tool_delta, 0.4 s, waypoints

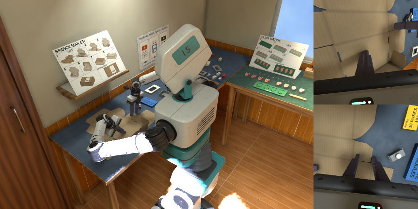R -207 1141 1486, -14 99 0, 59 9 80, 42. L -266 1151 1290, 35 81 47, 49 -59 64, 0. Base. Camera 1167, -2 58 81, 100 4 0

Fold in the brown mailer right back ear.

R505501505500500500500 L498487518502499500505 B500500500
